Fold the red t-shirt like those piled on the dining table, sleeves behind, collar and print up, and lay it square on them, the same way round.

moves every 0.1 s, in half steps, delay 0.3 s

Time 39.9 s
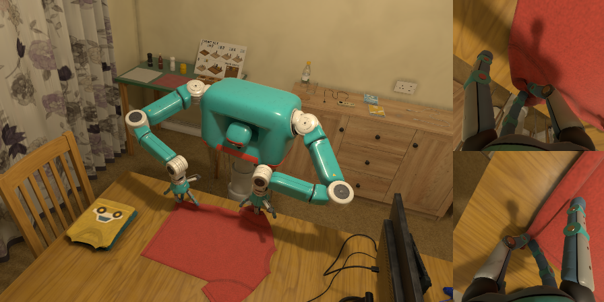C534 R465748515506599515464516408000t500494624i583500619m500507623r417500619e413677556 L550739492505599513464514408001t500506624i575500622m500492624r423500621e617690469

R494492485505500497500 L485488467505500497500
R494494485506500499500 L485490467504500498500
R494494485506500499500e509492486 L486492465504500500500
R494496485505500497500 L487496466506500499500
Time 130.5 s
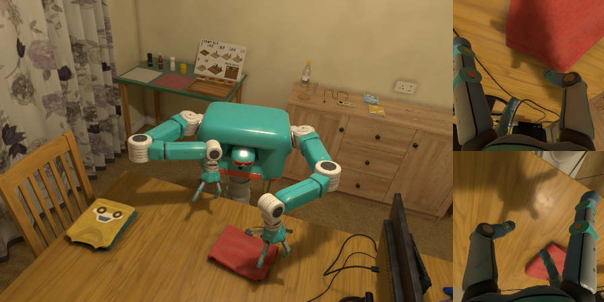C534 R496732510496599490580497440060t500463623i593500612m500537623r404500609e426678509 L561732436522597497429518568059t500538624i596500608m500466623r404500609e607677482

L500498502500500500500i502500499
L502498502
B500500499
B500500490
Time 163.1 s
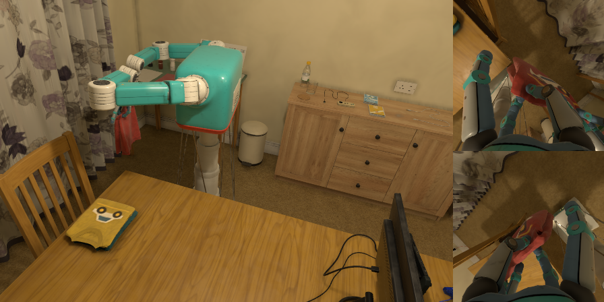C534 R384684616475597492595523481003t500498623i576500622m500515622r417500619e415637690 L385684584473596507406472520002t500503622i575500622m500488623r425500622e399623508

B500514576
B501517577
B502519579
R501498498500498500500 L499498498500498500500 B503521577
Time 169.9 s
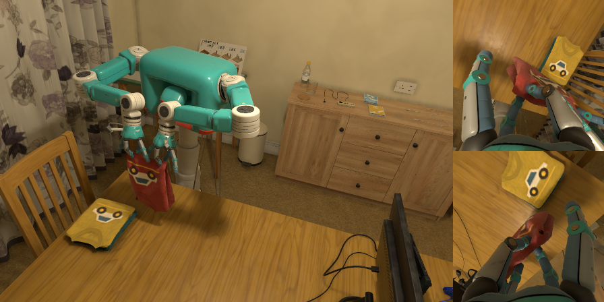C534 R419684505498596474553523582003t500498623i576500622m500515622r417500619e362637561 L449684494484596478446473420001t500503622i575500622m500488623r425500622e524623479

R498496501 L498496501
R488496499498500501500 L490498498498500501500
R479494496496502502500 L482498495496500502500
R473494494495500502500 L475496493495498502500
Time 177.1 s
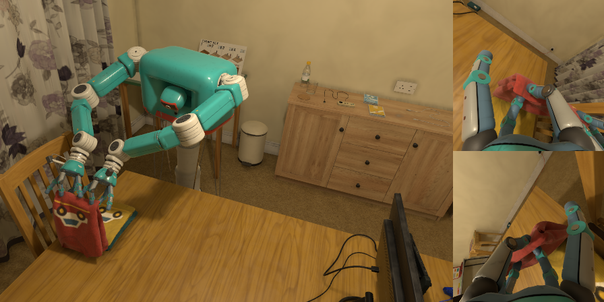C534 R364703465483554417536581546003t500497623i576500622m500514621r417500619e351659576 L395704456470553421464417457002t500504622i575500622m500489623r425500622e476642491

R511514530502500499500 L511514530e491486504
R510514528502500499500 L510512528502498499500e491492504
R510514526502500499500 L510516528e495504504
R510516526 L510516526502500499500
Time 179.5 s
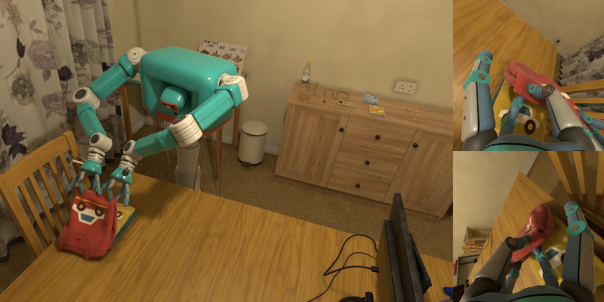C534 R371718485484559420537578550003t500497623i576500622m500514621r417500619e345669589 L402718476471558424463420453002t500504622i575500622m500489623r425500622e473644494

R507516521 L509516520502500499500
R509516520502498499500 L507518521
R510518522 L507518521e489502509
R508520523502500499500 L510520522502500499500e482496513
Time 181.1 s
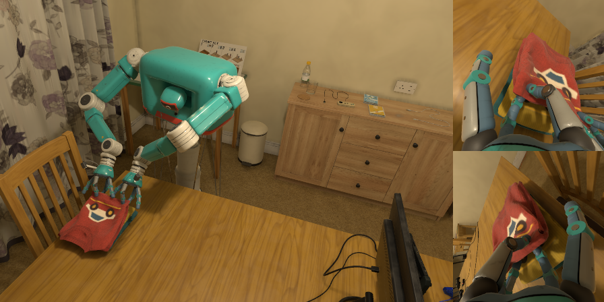C534 R377736501485563424538575555003t500497623i576500622m500514621r417500619e347680599 L409737493472563427462423448002t500504622i575500622m500489623r425500622e470655500

R503516512 L505518511503500501500e495508509
R502516510502500499500 L504516509502500499500e490502511
R503508507 L501506506e492500508
L502500504e497500503
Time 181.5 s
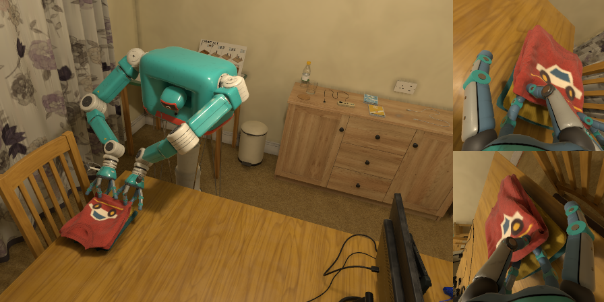C534 R379741505486565425538573557003t500497623i576500622m500514621r417500619e348682600 L410742496472564429462424447002t500504622i575500622m500489623r425500622e470659502

hold
R501498502
hold
hold
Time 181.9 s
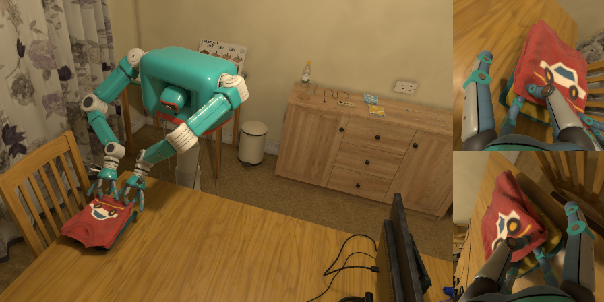C534 R379744506486566426538573557003t500497623i576500622m500514621r417500619e348683601 L410744497472565429461425446002t500504622i575500622m500489623r425500622e468659504

hold
hold
hold
hold
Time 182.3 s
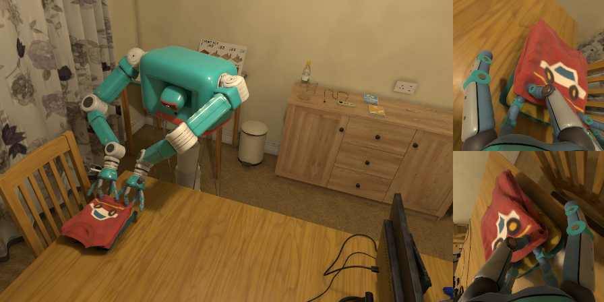C534 R379744506486566426538573557003t500497623i576500622m500514621r417500619e348683601 L410744497472565429461425446002t500504622i575500622m500489623r425500622e468659504

hold
hold
hold
hold
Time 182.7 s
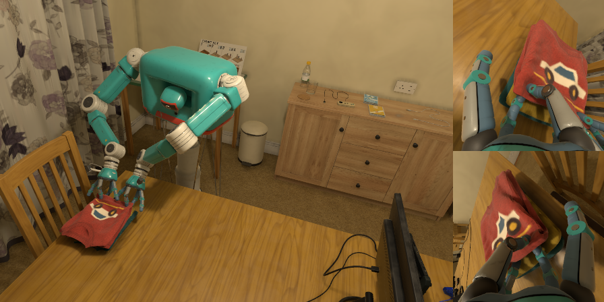C534 R379744506486566426538573557003t500497623i576500622m500514621r417500619e348683601 L410744497472565429461425446002t500504622i575500622m500489623r425500622e468659504

hold
hold
hold
hold
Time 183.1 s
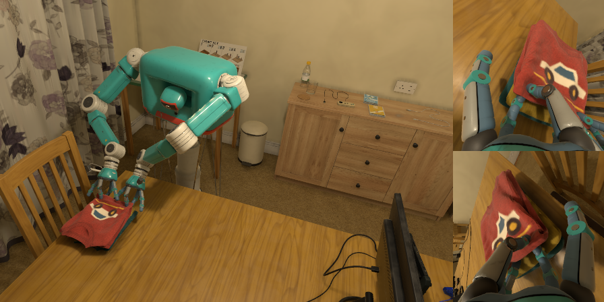C534 R379744506486566426538573557003t500497623i576500622m500514621r417500619e348683601 L410744497472565429461425446002t500504622i575500622m500489623r425500622e468659504

hold
hold
hold
hold
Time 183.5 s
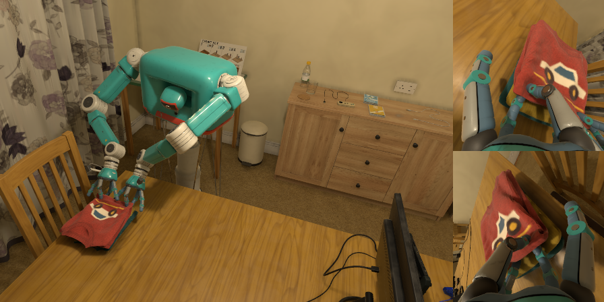C534 R379744506486566426538573557003t500497623i576500622m500514621r417500619e348683601 L410744497472565429461425446002t500504622i575500622m500489623r425500622e468659504

hold
hold
hold
hold
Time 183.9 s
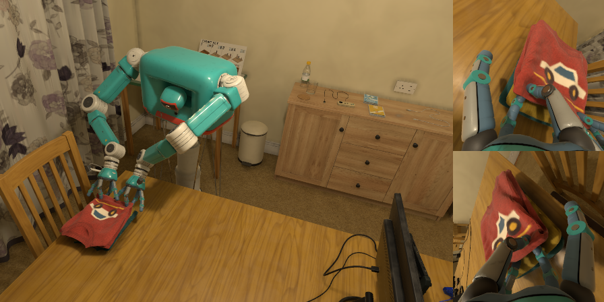C534 R379744506486566426538573557003t500497623i576500622m500514621r417500619e348683601 L410744497472565429461425446002t500504622i575500622m500489623r425500622e468659504

hold
hold
hold
hold
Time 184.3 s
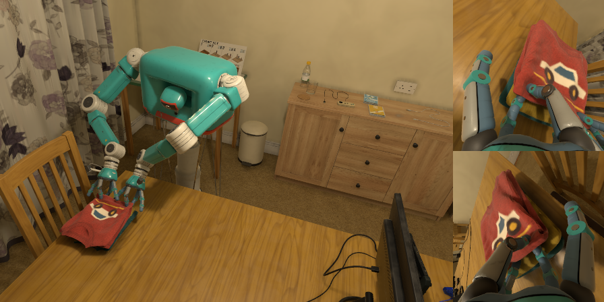C534 R379744506486566426538573557003t500497623i576500622m500514621r417500619e348683601 L410744497472565429461425446002t500504622i575500622m500489623r425500622e468659504

hold
hold
hold
hold
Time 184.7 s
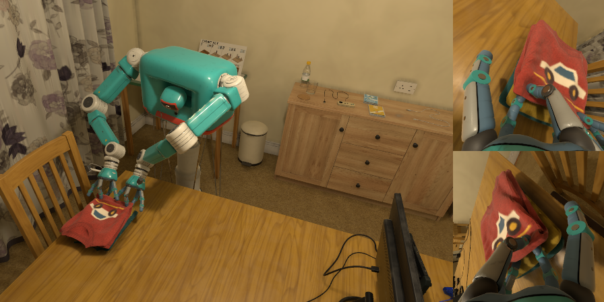C534 R379744506486566426538573557003t500497623i576500622m500514621r417500619e348683601 L410744497472565429461425446002t500504622i575500622m500489623r425500622e468659504

hold
hold
hold
hold
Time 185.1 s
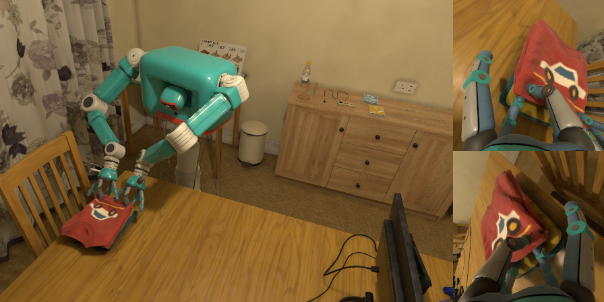C534 R379744506486566426538573557003t500497623i576500622m500514621r417500619e348683601 L410744497472565429461425446002t500504622i575500622m500489623r425500622e468659504

hold
hold
L501498502
R501496502500498500500 L502498504500498500500
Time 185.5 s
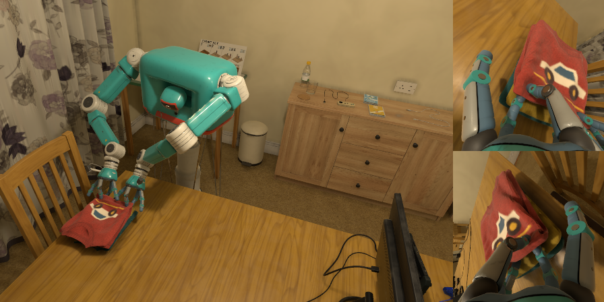C534 R379744506486566426538573557003t500497623i576500622m500514621r417500619e348683601 L410744497472565429461425446002t500504622i575500622m500489623r425500622e468659504

hold
R502498499500498500500 L502498505500496500500
R502500499500496500500
R503500501500496500500 L502500505500496500500
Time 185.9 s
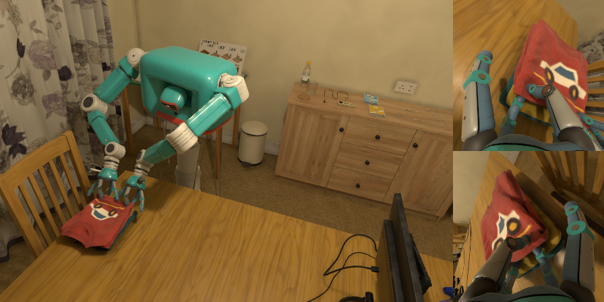C534 R379744506487566426538572557003t500497623i576500622m500514621r417500619e348683601 L410744497473565429462425446002t500504622i575500622m500489623r425500622e468659504

R501498502500496500500
R501500502500496500500 L504500505500496500500
R501502502 L503500503
R501502502500498500500 L502502504501498502500
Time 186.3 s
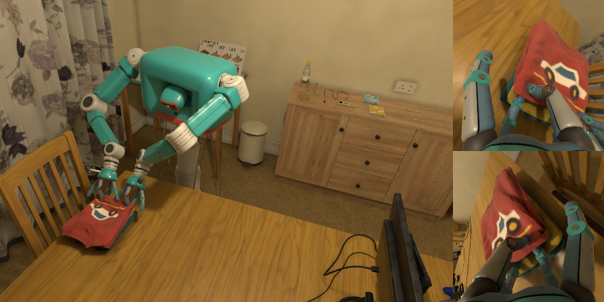C534 R379744506488566426537572558003t500497623i576500622m500514621r417500619e348682601 L411745498475565428463425445002t500504622i575500622m500489623r425500622e468660504

R503504501500496500500 L502504504499498503500
R500506500 L502506504498496501500
R500506500 L502506504
R501506502500498500500 L502504504
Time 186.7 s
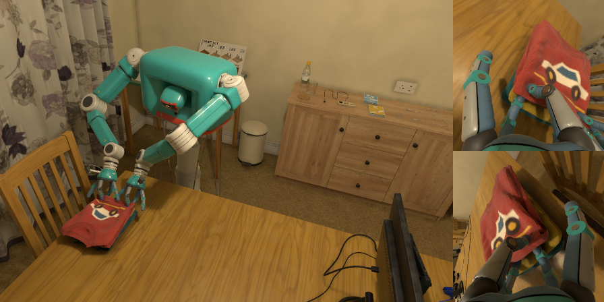C534 R379745506490566425536572559003t500497623i576500622m500514621r417500619e348682601 L411745498476565428464425444002t500504622i575500622m500489623r425500622e468661505

L503502501
hold
L500498500
hold
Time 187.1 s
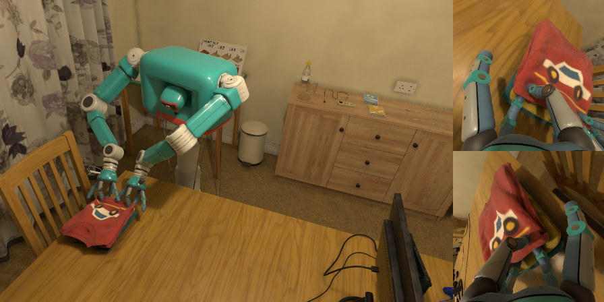C534 R379746506491566425535572560003t500497623i576500622m500514622r417500619e348682601 L411747499477565427465425444002t500504622i575500622m500489623r425500622e468663506

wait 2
Rt500524480m500468476 Lt500478482m500535471r499500500
Rt500508492i506500497m500483489r496500497 Lt500494493i506500497m500519486r494500497
Rt500482501i512500494m500513501r490500493 Lt500520502i515500491m500486500r488500494
R502498499t500456501i515500491m500534502r491500493 Lt500542502i515500491m500464501r483500489
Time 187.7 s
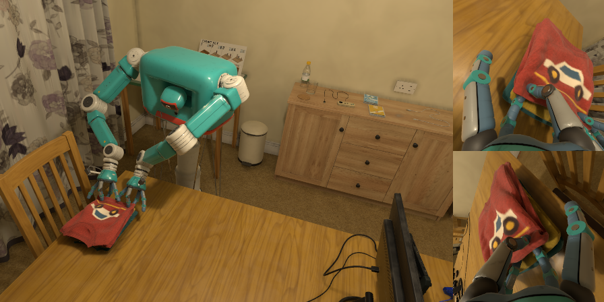C534 R379746506491566425535572560003t500497623i576500622m500514622r417500619e348682601 L411747499477565427465425444002t500504622i575500622m500489623r425500622e468663506

Rt500456500i512500492m500540502 Lt500542502i511500493m500458501r485500489
Rm500543501 Lt500529499i509500493m500459500r490500492
Ri505500496m500542499r496500497 L503504503502500499500t500512498i507500494m500461498r493500494
Rt500497500m500541497 Lm500461497r495500496
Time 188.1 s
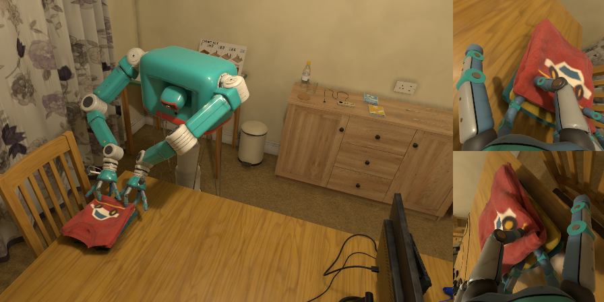C534 R379746505491566425534573559035t500471625i588500615m500520620r412500615e348682601 L411747499477564427465424444036t500530625i588500615m500480622r411500615e468663506

Rm500539496 Lt500501500m500461497r497500497
Ri503500497m500538495r497500497 Lm500461496
Ri503500497m500537495r497500497 Lm500462495
Ri503500497m500537495r497500497 Lm500461495
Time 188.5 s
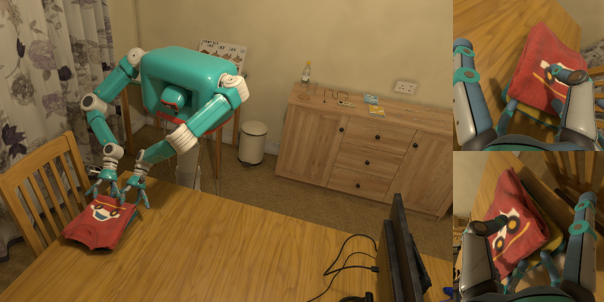C534 R380745505492565425534573560076t500450623i592500612m500540621r409500613e348682601 L411745499477564427466424444073t500549623i595500609m500463620r405500610e468662506

Rm500537495r495500496 Lm500460494
Ri503500497m500538495 Lm500459494
Rm500538494 Lm500458493
Lm500458493
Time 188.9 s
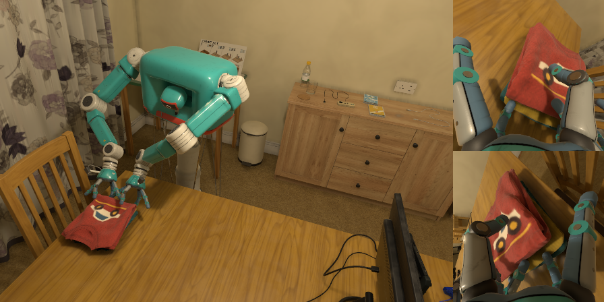C534 R380744505492565425534573559080t500451624i592500612m500544620r409500613e348681600 L411745498477564427466424444078t500549623i596500608m500458620r404500608e468662506

Rm500537494 Lm500458492
hold
hold
hold
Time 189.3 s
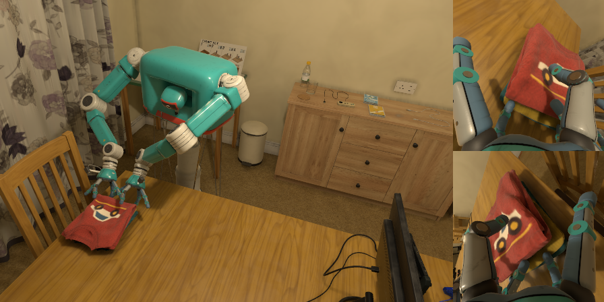C534 R380744505492565425534573559081t500451624i591500613m500545621r404500609e348681600 L411745498477564427466424444080t500549623i596500608m500456622r404500608e468661506

hold
hold
hold
Lm500458491
hold
hold
Rm500536494
hold
hold
hold
Lm500458490
hold
Lm500457490
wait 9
Lm500456489
hold
hold
hold
hold
hold
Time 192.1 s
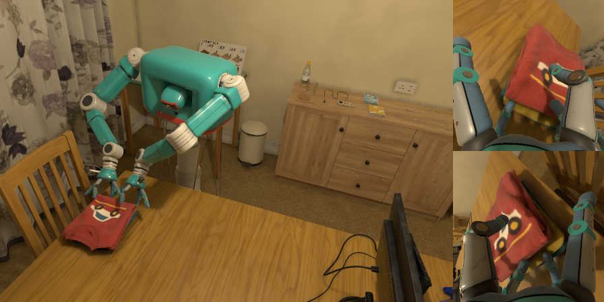C534 R380744505492565425534573560081t500451624i591500613m500545622r404500609e347681600 L411744498477564427465425444080t500549623i596500608m500456622r404500608e468661505

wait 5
L505518507
Lm500455488
R499516507 L505516507
hold
R499516507m500535494 L506516508
R500514509 L507514510
R500514511 L506514513
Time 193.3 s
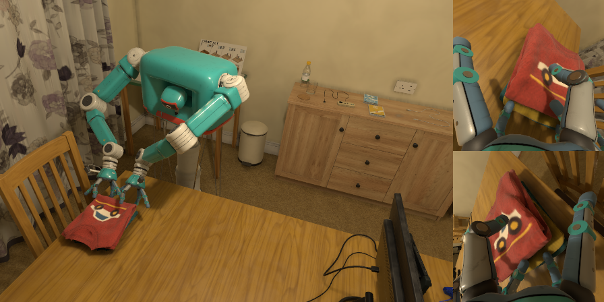C534 R380744505492565425534573560082t500451624i591500613m500546622r404500609e347681600 L411744498477564427465425444081t500549623i596500608m500455622r404500608e468661505

R501512513 L506512515
R501510513 L506510515m500460489
R501502506m500507499 L507508512m500462490
R503490507m500480504 L504496509m500506502
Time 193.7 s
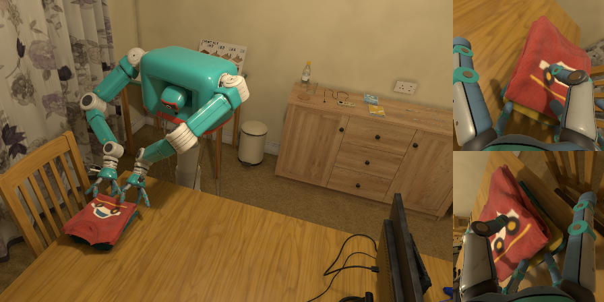C534 R380743506492566425534572560086t500451624i591500613m500551622r404500609e347681601 L411744499477565427465425444085t500549623i596500608m500451621r404500608e468661505

R504490514m500474506 L505492515m500527508
R505490515m500479503 L505492515m500531508
R505492515 L504492514m500522504
R505492515 L504492514t500499500
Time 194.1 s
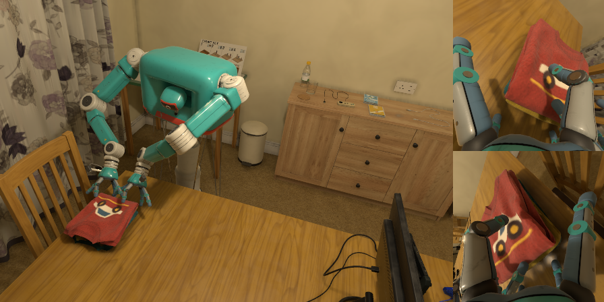C534 R380744508491566425534572560101t500451624i591500613m500565621r404500609e347682603 L412745502477565428465425444113t500549623i596500608m500423617r404500608e467662506

R505492517 L505492517t500499500
R506490519 L506490519
R505490522 L507488521t500501500
R506488524502500499500 L514488522502500499500t500501500
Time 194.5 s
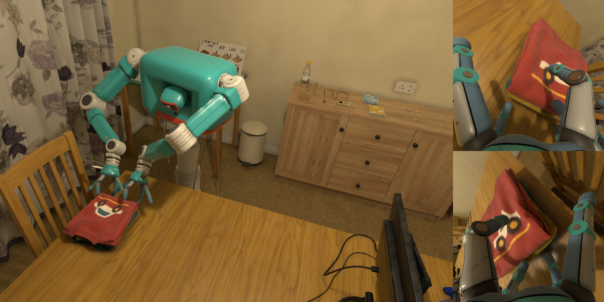C534 R381743512491566425534572560086t500451624i591500613m500550623r404500609e346682605 L413743505477565428465425444086t500549623i596500608m500449623r404500608e467661506

R506486528504500500500 L523486523504500498500
R508484534508500499500 L538484521508500499500
R507482536510500498500 L548482520510500498500
R508480538512500497500 L558480518512498497500
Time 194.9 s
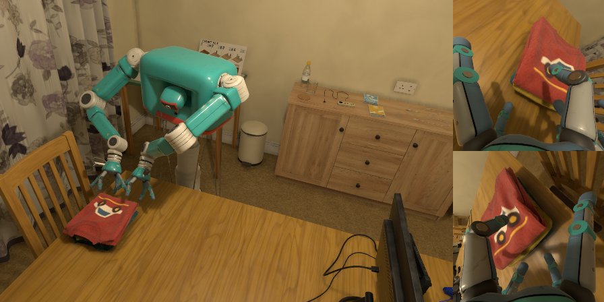C534 R382741516492567426535572560085t500451624i591500613m500550623r404500609e344681608 L415741509477566428465426443086t500549623i596500608m500450623r404500608e467661506

R508476542514500498500 L565478519514498498500e530478465
R508474542516500497500 L569474518516500497500
R506472543516500497500e484480507 L571472517515500495500
R507470541516500497500e484482507 L568472516515500495500
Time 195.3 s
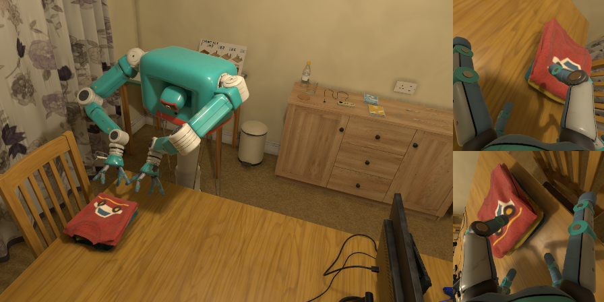C534 R384737524493572431536566566085t500451624i591500613m500550623r404500609e340678610 L426738513479572434464431437086t500550623i596500608m500450623r404500608e471658500

R505468537516500497500 L566470515515500495500
R505468531514500498500 L558470512514500496500
R505472526512502497500 L548472509510500498500
R502478519508502499500 L535478509508500499500
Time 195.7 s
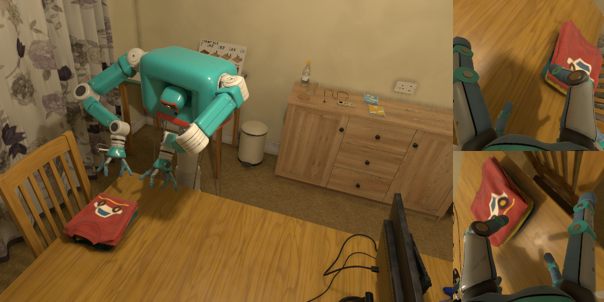C534 R385732533494580440537557573085t500451624i591500613m500550623r404500609e336674612 L441732517480580443462440430086t500549623i596500608m500450623r404500608e479653493

R501484513504500500500 L523484507
R503490507 L511490504502498499500
hold
hold
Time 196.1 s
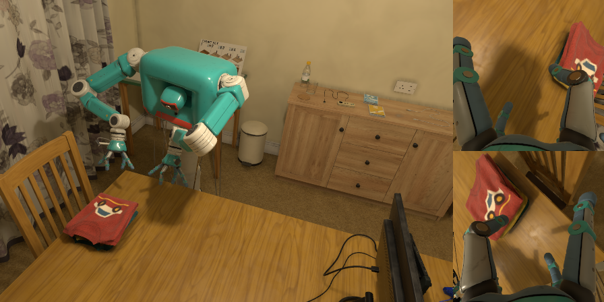C534 R386727538495584447538551577085t500451624i591500613m500550623r404500609e334669611 L450727519481584449461446425086t500549623i596500608m500450623r404500608e487649487

hold
hold
hold
L500500500
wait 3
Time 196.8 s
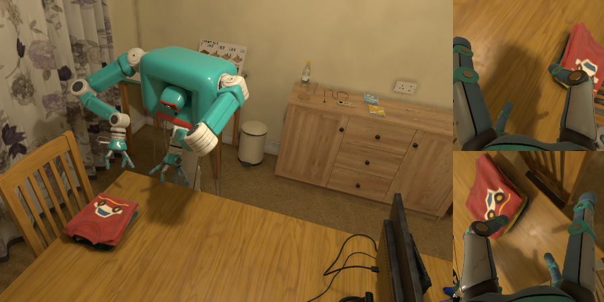C534 R386726539495585447538551577085t500451624i591500613m500550623r404500609e334669611 L450727519482584449462446425086t500549623i596500608m500450623r404500608e488649487

L501498502
hold
hold
hold
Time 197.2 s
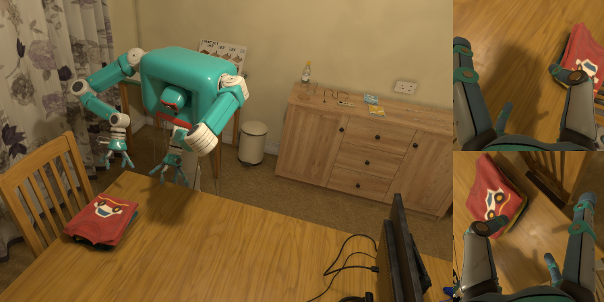C534 R386726539495585447538551577085t500451624i591500613m500550623r404500609e334669611 L450727519482584449462446425086t500549623i596500608m500450623r404500608e488649487

hold
hold
R500498500
hold
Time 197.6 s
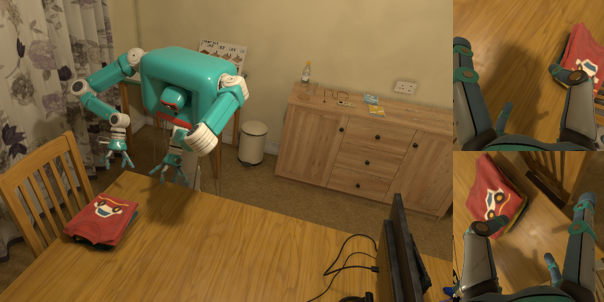C534 R386726539495585447538551577085t500451624i591500613m500550623r404500609e334669611 L450727519482584449462446425086t500549623i596500608m500450623r404500608e488649487

hold
R501498502
done
